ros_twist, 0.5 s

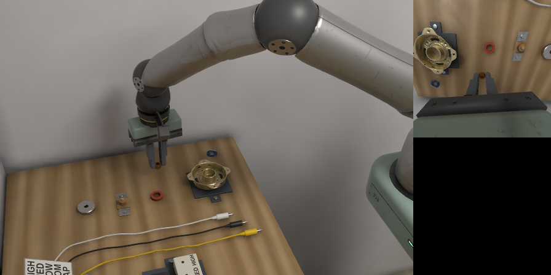R 546 -290 54, 0 0 -100, 99 13 0, 15. Camera 681 637 832, -21 -77 -61, -97 26 0

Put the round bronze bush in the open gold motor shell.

twist: {linear: {x: -0.192, y: 0.076, z: 0.014}, angular: {x: 0.00, y: 0.00, z: 0.00}}
gripper: {position: 0.012}
